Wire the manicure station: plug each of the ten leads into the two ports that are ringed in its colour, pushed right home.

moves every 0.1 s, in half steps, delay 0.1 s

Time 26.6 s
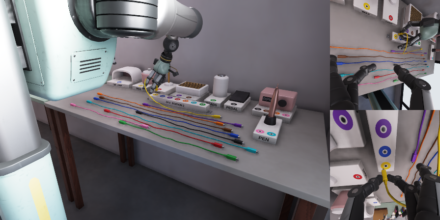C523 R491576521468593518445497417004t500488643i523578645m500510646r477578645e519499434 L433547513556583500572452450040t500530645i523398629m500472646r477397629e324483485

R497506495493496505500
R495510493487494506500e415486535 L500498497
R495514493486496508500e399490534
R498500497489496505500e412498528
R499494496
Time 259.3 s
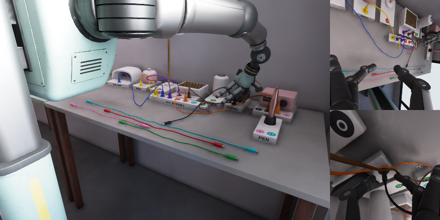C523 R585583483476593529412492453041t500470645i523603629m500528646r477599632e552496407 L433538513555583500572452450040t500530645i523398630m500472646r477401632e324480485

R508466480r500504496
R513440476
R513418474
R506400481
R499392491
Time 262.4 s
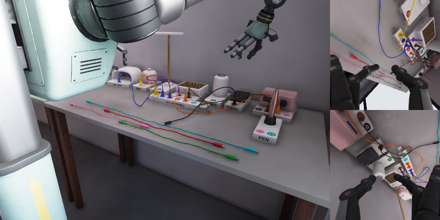C523 R588531478476593529412492453040t500470645i523603629m500528646r477599632e551464401 L450547496541591500589460520029t500525645i523399631m500478646r477399630e344467496

L577540419472430515500t500499500e654466531
L577538419473428514500i500497498e659480521
L576538420476428514500i500496496r500499499e661494510
L576538420477426516500i500498498e661504497
L574538421479426515500e652514484
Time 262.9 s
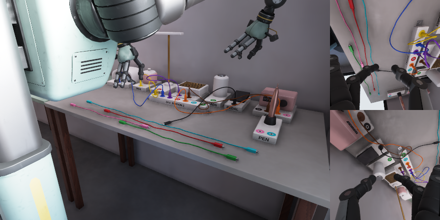C523 R588531478476593529412492453040t500470645i523603629m500528646r477599632e551464401 L473559473525597500554486583028t500524645i523398630m500478647r477399631e394458503

L576538420481426515500e650524473
L573538422484426516500e640532463
L574542421487424516500e636542454
L571550423489424515500e624552447
L562558432491428516500
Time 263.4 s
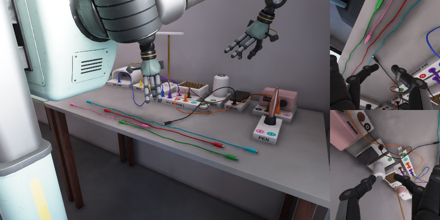C523 R589531478476593529412492453040t500470645i523603629m500528646r477599632e551464401 L494571452510599499488502599028t500524645i523398629m500478647r477399631e432468491

L546560451495436513500
L528558470497448510500
L511550485497462507500
L502538496498476504500
L497524500
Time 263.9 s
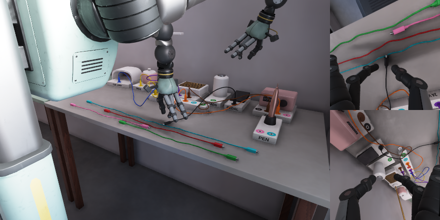C523 R589531478476593529412492453040t500470645i523603629m500528646r477599632e551464401 L501585444501600498449502586028t500524645i523398629m500478647r477399631e446480483

L496512501
L497504500502500499500
hold
hold
hold
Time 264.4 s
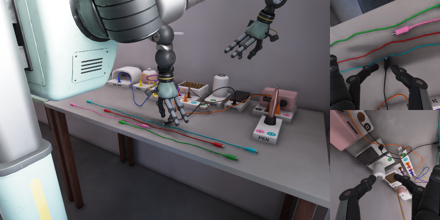C523 R589531478476593529412492453040t500470645i523603629m500528646r477599632e551464401 L501588445501600499446501584028t500524645i523398629m500478647r477399631e447483483

hold
hold
L496498501
hold
L496498501
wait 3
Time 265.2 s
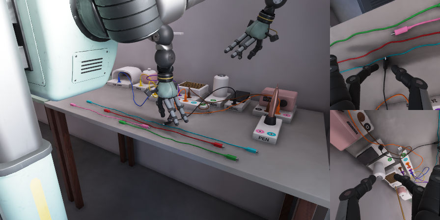C523 R589531478476593529412492453040t500470645i523603629m500528646r477599632e551464401 L501587445501600499446502584028t500524645i523398629m500478647r477399631e446483483

Lt500502501m500497501
Lt500512504m500485504
Lt500530505m500472504
Lt500543501m500457500
Lt500541497m500461496
hold
Lt500514496
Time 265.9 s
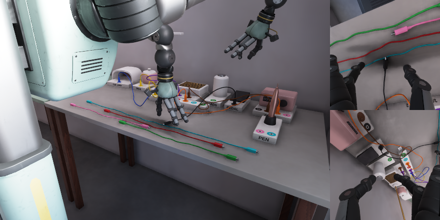C523 R589531478476593529412492453040t500470645i523603629m500528646r477599632e551464401 L501587445501600499446502584115t500565648i523398629m500433649r477399631e446483483

Lt500507497
Lt500505498
Lt500499499m500504500
Lt500495499m500507500
Lt500491500m500510500
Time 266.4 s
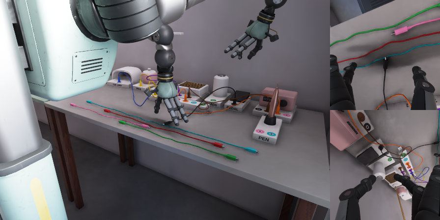C523 R589531478476593529412492453040t500470645i523603629m500528646r477599632e551464401 L501587445501600499446502584126t500573645i523398629m500429647r477399631e446483483

Lt500490500m500510500
Lt500490500m500510500
Lt500492500m500511500
Lt500493500m500511500
Lt500494500m500511500
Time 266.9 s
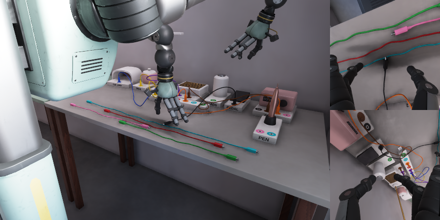C523 R589531478476593529412492453040t500470645i523603629m500528646r477599632e551464401 L501587445501600499446502584098t500560646i523398629m500445647r477399631e446483483

Lt500494499m500511497
Lt500493499m500511493
Lt500492499m500511489
Lt500491499m500511486
Lt500491496m500510490
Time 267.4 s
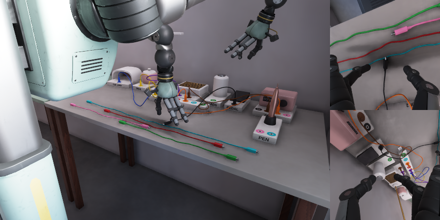C523 R589531478476593529412492453040t500470645i523603629m500528646r477599632e551464401 L501587445501600499446502584073t500552645i523398629m500461640r477399631e446483483

Lt500490493m500510495
Lt500491490m500510499
Lt500490488m500511500
Lt500490490m500505500
Lt500491494m500505500
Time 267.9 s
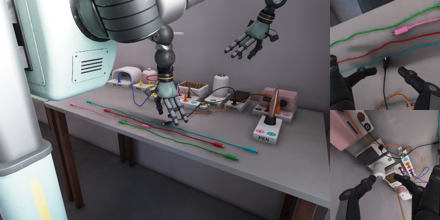C523 R589531478476593529412492453040t500470645i523603629m500528646r477599632e551464401 L501587445501600499446502584042t500537635i523398629m500477631r477399631e446483483

Lt500493498m500504500
Lt500494500
Lt500494500
Lt500494500
Lt500495500
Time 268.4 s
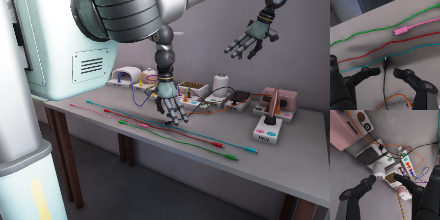C523 R589531478476593529412492453040t500470645i523603629m500528646r477599632e551464401 L501587445501600499446502584026t500526629i523398629m500483631r477399631e446483483

Lt500495500
Lt500495500
Lt500499499m500503499r500499499
Lt500498498i500504504m500506497r500501501
Lt500498500i500499500m500499500r500498498
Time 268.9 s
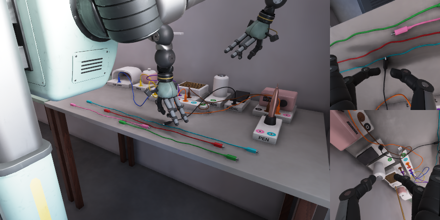C523 R589531478476593529412492453040t500470645i523603629m500528646r477599632e551464401 L501587445501600499446502584019t500520629i523398629m500484631r477399631e446483483

Lm500498501
hold
hold
Lr500497497
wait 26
L497504500
L499516498500498500500
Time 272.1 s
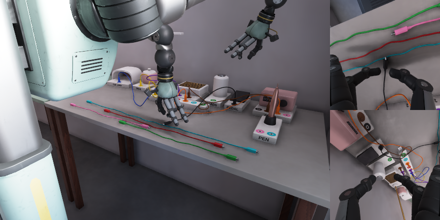C523 R589531478476593529412492453040t500470645i523603629m500528646r477599632e551464401 L501588445501600499446502584016t500518629i523398630m500484631r477399631e446483483

L499524498
L497524500500498500500
L496524501
L496524501500498500500
L498522501
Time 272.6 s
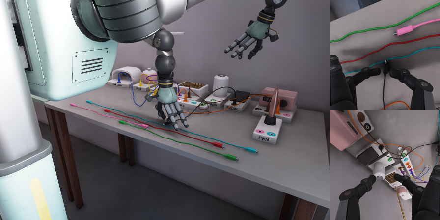C523 R589531478476593529412492453040t500470645i523603629m500528646r477599632e551464401 L501594445501600499445501583016t500518629i523398630m500484631r477399631e447488483

L497516500
L497508502
L495504506e498498504
L493502507e496498505
Le498500504
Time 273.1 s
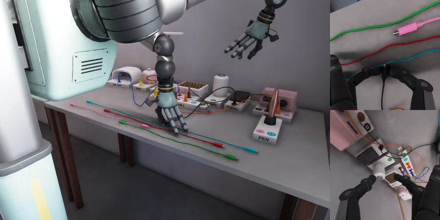C523 R589531478476593529412492453040t500470645i523603629m500528646r477599632e551464401 L501598446501600499444501583016t500518629i523398630m500484631r477399631e447489483

L497500500
L499504496
L501506494
L499504496
L498504497t500501500
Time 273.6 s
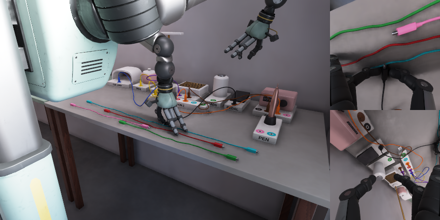C523 R589531478476593529412492453040t500470645i523603629m500528646r477599632e551464401 L500598446501600499444501583016t500518629i523398630m500485630r477399631e447490483

L498504497499500498500m500498501
hold
hold
Lt500497501m500502501r500498498
Lt500496501m500504501
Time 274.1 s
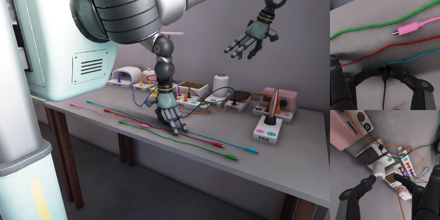C523 R589531478476593529412492453040t500470645i523603629m500528646r477599632e551464401 L501599446501600499444502583016t500518628i523398630m500485630r477399631e447490483

Lt500496501
L497504500t500496501m500505501
Lt500501500m500502499
Lt500498499i500502501m500505497r500500499
Li500505504m500506497r500503503
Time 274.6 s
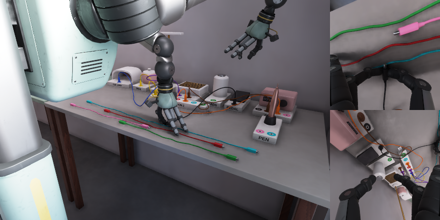C523 R589531478476593529412492453040t500470645i523603629m500528646r477599632e551464401 L501598445501600498444502583010t500515628i523398630m500487631r477400632e447490483

Li500507505r500505504
Li500505504r500506504
Li500504503r500506504
Li500504503r500506505
Li500504503r500507505
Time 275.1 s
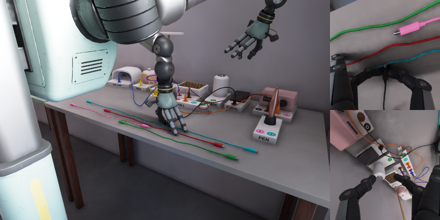C523 R589531478476593529412492453040t500470645i523603629m500528646r477599632e551464401 L501598445502600497444503583009t500515628i523405635m500488630r477405635e447490483

R498498490503492498500 L496502501
R500496473511478495500 L494498502
R504492451521460488500 L494492502
R507488429532444483500 L496484501t500497499r500506504
R507482409537432476500 L497482500
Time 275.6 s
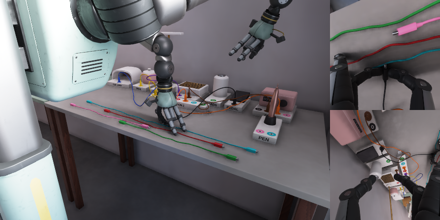C523 R590530469475590535428507431040t500470645i523603629m500528646r477599632e560462383 L501597446502600498444503583009t500515628i523409639m500488630r477410639e446489484

R510480393539430472500 L498486497r500504503
R512480384539432472500e523520355 L503476498500506497500
R512482382540434470500e515538368 L514452500496518491500
R513482383539434465500 L535432498493534483500r500498498
R513482383538436464500 L556422493490548475500
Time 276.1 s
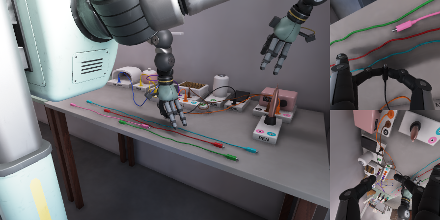C523 R594526441473582550483547413040t500470645i523603629m500528646r477599632e565466349 L504589445506600496453506588009t500515628i523410640m500488630r477414642e445485484

R506484393535444466500 L572424488490556468500e482462510
R497490409531452471500 L585430489492556464500r500502501e490468502
R484498443523464477500 L588434487496556463500r500505503
R473506482515474482500 L590434488498556460500
R472506505509484489500 L590434488502554457500
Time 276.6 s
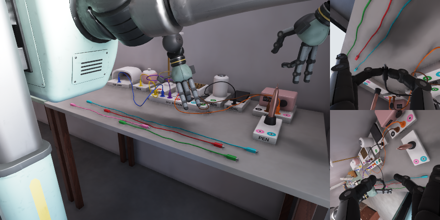C523 R594524419471575560534567433040t500470645i523603629m500528646r477599632e561477324 L526569442530593480507519598009t500515628i523410640m500488630r477414642e442475486

R480504509 L587438488505552458500
R487502506 L590438486507552454500
L589438484510548451500e515500487
L590438486512546450500e519500482
L590436486515544448500
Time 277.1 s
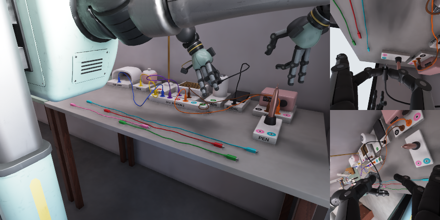C523 R591525421471574561539567437040t500470645i523603629m500528646r477599632e561480321 L555551438555576464559496581009t500515628i523410640m500488630r477416643e445473483

L589440484518542449500
L589446481519538447500
L583456476519532450500
L570470475516526457500
L556484475512518465500
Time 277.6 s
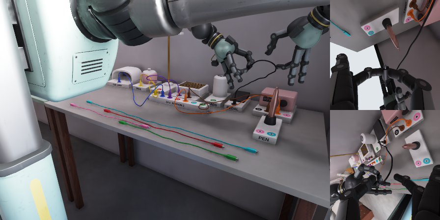C523 R591525421471574560539567437040t500470645i523603629m500528646r477599632e561480321 L579538432570555454571454553009t500515628i523410640m500488630r477416643e453478474

L538494478507512475500
L523498481506506484500
L512500489503502493500
L504500495
hold
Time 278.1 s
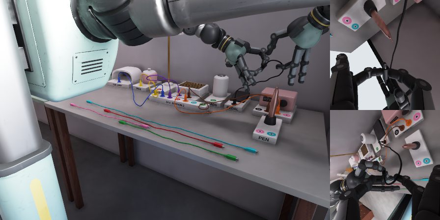C523 R591525421471574560539567437040t500470645i523603629m500528646r477599632e561480321 L586537428573548452568443547009t500515628i523410640m500488630r477416643e457483470

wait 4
R497496502
hold
R496496501
hold
hold
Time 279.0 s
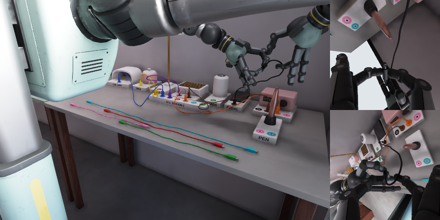C523 R591525421471574560539567437040t500470645i523603629m500528646r477599632e561480322 L586537428573548452568443547009t500515628i523410640m500488630r477416643e457483469

R492504503499490498500t500502500m500499500r500503497
R489510508499482496500t500505500m500496500
R488514511499478496500
R487514509498480497500t500505500m500496500
R485514510499488498500t500505500m500496500
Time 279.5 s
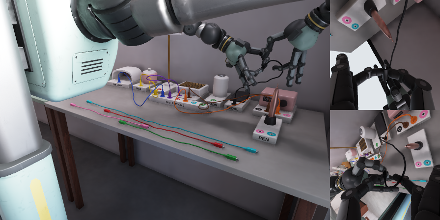C523 R589527423465575556548565442033t500474645i523603629m500525646r477599633e562477326 L586537428573548452568443547009t500515628i523410640m500488630r477416643e457483469

R484516509t500505500m500496500
R486512505t500505500m500496500
R491506501t500505500m500496500
Rt500505500m500496500
R496498501t500505500m500496500
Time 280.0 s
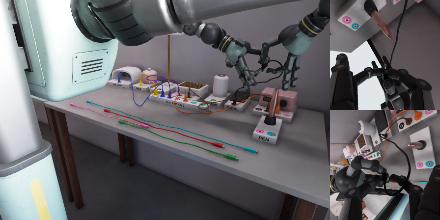C523 R587531425463576554550565443021t500480645i523603629m500519646r477599633e563477327 L586537428573548452568443547009t500515628i523410640m500488630r477416643e457483469

Rt500505500m500496500
Rt500505500m500496500
Rt500505500m500496500
Rt500505500m500496500
Rt500499500m500496500
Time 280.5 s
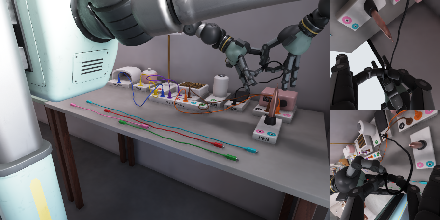C523 R587531425463576554550565443010t500487645i523603629m500514646r477599633e563477327 L586537428573548452568443547009t500514628i523410640m500488630r477416643e457483469

Rt500516493i500498501m500477489r500502498
Rt500531481i500495504m500457470r500499500
Rt500541470i500494505m500448451r500497503
Ri500494505r500496503 Lt500498499i500499499m500504498r500501500
Rt500538471i500494505r500496503 Lt500499500m500501500r500501500
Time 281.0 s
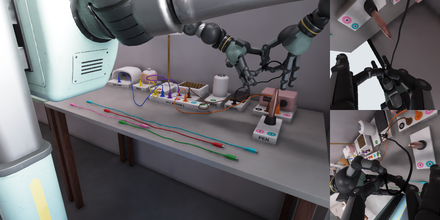C523 R587531425463576554550565443004t500490644i523597634m500512646r477594636e563477327 L586537428573548452568443547009t500515628i523411640m500488630r477417643e457483469

Ri500494505m500448452r500496503 Lt500500499i500499500m500499500r500499500
Rt500537472i500493505r500495503 Lt500501500r500499500
Lm500499500
Lt500502500m500499500
Ri500497502r500496502 Lt500504500m500497500
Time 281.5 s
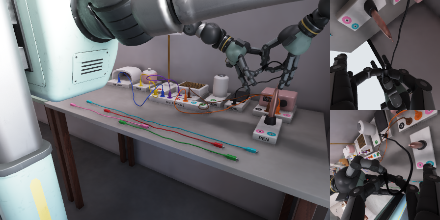C523 R587531425463576554550565443004t500490643i523588640m500512646r477588640e563477327 L586537428573548452568443547012t500516629i523411640m500487631r477416643e457483469

Ri500496502r500495503 Lt500507500i500496497m500493500r500494496
Ri500497502r500494503 Lt500510501i500491494m500490500r500489493
Lt500511501i500490492m500488500r500488492
Ri500498501r500497501 Li500491493r500488491
Ri500499500r500497501 Lr500491493
Rr500496501 Lt500503500i500497497
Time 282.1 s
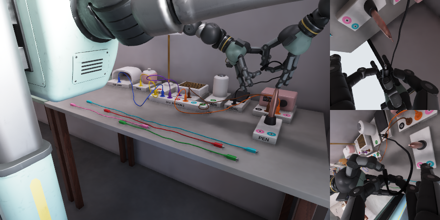C523 R587531425463576554550565443004t500490643i523585642m500512646r477581644e563477327 L586537428573548452568443547035t500527629i523401632m500474631r477404635e457483469

Ri500498501r500497501 Li500499499r500497497
Li500499499r500499499
Ri500496502 Li500496497r500499499
Lr500496497
Li500498498
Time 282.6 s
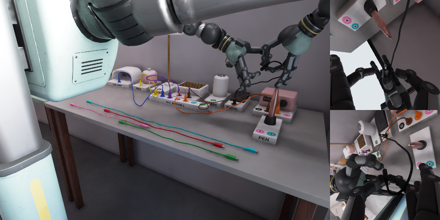C523 R587531425463576554550565443004t500490643i523582644m500512646r477577645e563477327 L586537428573548452568443547040t500530629i523399631m500472631r477400632e457483469

R498498497 L496496501r500498498
R501496492 L487492506
R506492488499502498500i500498500 L478484513
R510484493491514504500 L467472523
R510480503484530511500 L464460535
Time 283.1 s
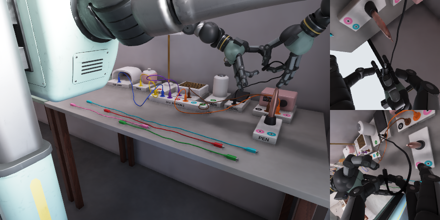C523 R588531423464576554550565443004t500490643i523579645m500512646r477577645e563477327 L584536430573548452568443547040t500530629i523397629m500472631r477397629e456481472

R501480526474550518500 L472448547e474464523
R492482547467564523500 L478442552
R483480573466572524500 L461442552504502499500
R478478594467576523500 L434450551512504499500
R475478603472576522500 L412472552517504500500
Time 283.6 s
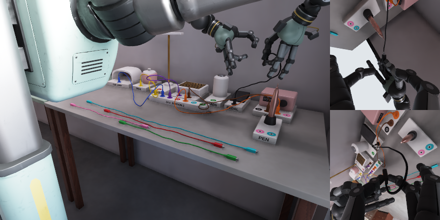C523 R589526433475583550504552415004t500490643i523578644m500512646r477577645e564471335 L576523442574548452568442546040t500530629i523397629m500472631r477397629e446471480

R475480608475578520500 L397494552522506499500
R483480607477580519500 L394508550524506500500e420450536
R491482602481580518500 L395512549524506500500e424452527
R499482593485584518500 L394512550524508500500e421456523
R505486577486584515500 L394514550523508501500
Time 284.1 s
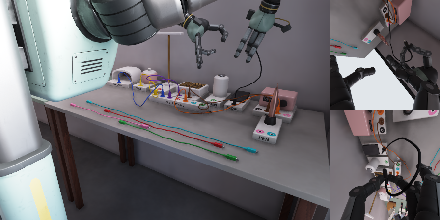C523 R584521462491591541435526428004t500490643i523578644m500512646r477577645e563462362 L550522456572557460569434531040t500530629i523397629m500472631r477397629e424456491

R506488561489586512500e473480594 L392512549526508502500
R506490550494584512500e471480577 L392514549526508502500
R505492535495586511500e472482564 L392512551524508503500e412486518
R504494524499586508500e472484554 L394512550524508503500e410502522
R501496516500584507500e475486542 L394512550524508503500e406512519
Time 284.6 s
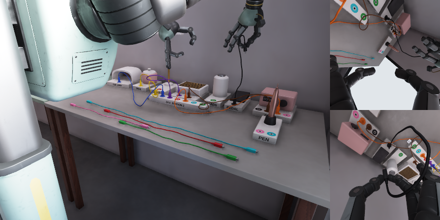C523 R587519478508594533401510495004t500490643i523578644m500512646r477577645e557456384 L521526470569565468571430511040t500530629i523397629m500472631r477397629e400447496

R499496508505584507500e478488535 L395512549522508504500e404520516
R497496502508584504500e481488528 L395512549522508504500e405522511
R496498498510582503500e480488527 L395512549522508504500e404528506
R496498498511572502500 L394512550522510504500e403534502
R496498498510558500500e484496523 L392512551523510506500e404538496
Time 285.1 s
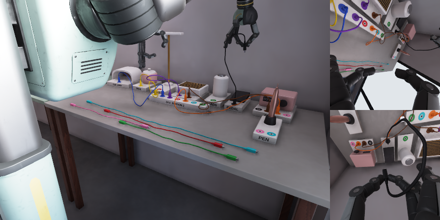C523 R588519480525594524426503567004t500490643i523578644m500512646r477577645e551452391 L493529484565572478572432490040t500530629i523397629m500472631r477397629e373452500

R497498500507540500500e485492520 L396512551523510506500e410538490
R499498498504528499500 L396514551523510506500e411542484
R499498498504514499500 L394514550523510506500e412546479
L395512549522508507500e418554477
R499498496500500500500 L397512548522508507500e426550471
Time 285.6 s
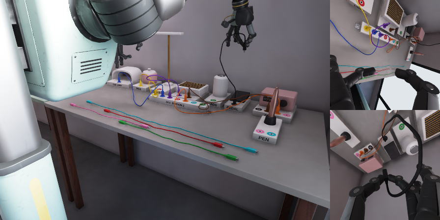C523 R587519481533592520454498589004t500490643i523578644m500512646r477577645e549450394 L464534498561578488573439469040t500530629i523397629m500472631r477397629e345464496

L398512547522510507500e431540465
L411510543519510506500e444538469
L431508534515506507500e463534479
L450506526511504505500
L463504516508502504500
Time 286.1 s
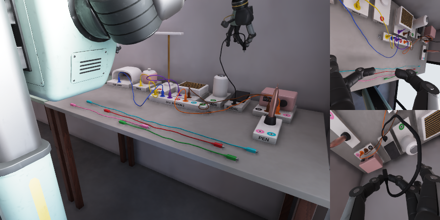C523 R587519481533592520454498589004t500490643i523578644m500512646r477577645e549451394 L437537511556583499572450452040t500530629i523397629m500472631r477397629e326479486

L477500509504502502500
L486498505
hold
hold
hold
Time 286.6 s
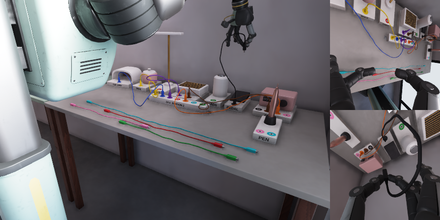C523 R587519481533592520454498589004t500490643i523578644m500512646r477577645e549451394 L433538513556583500572452450040t500530629i523397629m500472631r477397629e324481484

hold
hold
R502500496 L502498496
R504500495
L502498496
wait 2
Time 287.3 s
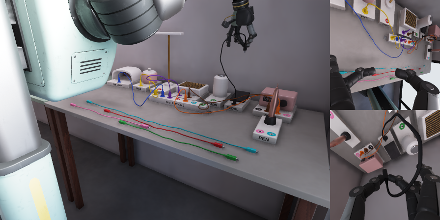C523 R588519480533592520454498589004t500490643i523578644m500512646r477577645e549451394 L433538513555583500572452450040t500530629i523397629m500472631r477397629e324480485

R503508490501502502500
R509522484504502502500
R517538476506502501500
R521548468506502501500
R527564462505502504500
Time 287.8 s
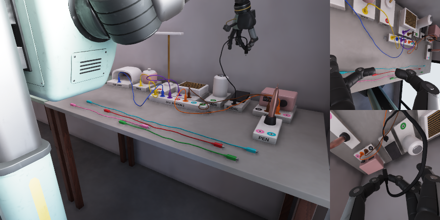C523 R590523478532592521455496589004t500490643i523578644m500512646r477577645e552453390 L433538513555583500572452450040t500530629i523397629m500472631r477397629e324480485

R531572457505502504500e532534458
R531578457507502503500
R529582458507502503500
R526584464507502503500
R523586470504502502500
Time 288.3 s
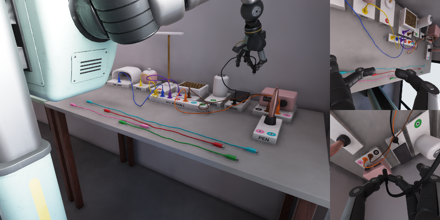C523 R598543468531592525457490590004t500490643i523578644m500512646r477577645e561463378 L433538513555583500572452450040t500530629i523397629m500472631r477397629e324480485

R517586479503502500500
R512588486
R513582491
R513566498
R516546506
